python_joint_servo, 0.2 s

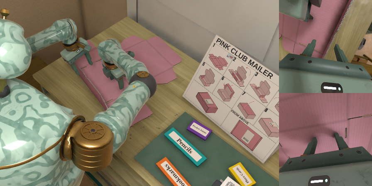R joints 80 7 -96 61 100 -90 113, 546 -43 16, 9 -5 -99, -47 -88 0, 59. L joints 57 22 -51 90 98 -118 -21, 509 93 87, 7 -22 -97, -92 36 -14, 62. Torso joints 383. Base. Camera -289 -522 1118, 58 25 -78, 41 -91 0
right.servo_j([1.388, 0.118, -1.678, 1.073, 1.753, -1.566, 1.973])
right.gripper.move(0.059)
left.servo_j([0.998, 0.380, -0.898, 1.566, 1.716, -2.064, -0.372])
left.gripper.move(0.062)
torso.move(0.383)
base.move(0.000, 0.000, 0.000)

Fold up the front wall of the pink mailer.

right.servo_j([1.358, 0.114, -1.683, 1.054, 1.732, -1.532, 1.946])
left.servo_j([1.103, 0.399, -0.995, 1.574, 1.870, -2.223, -0.254])
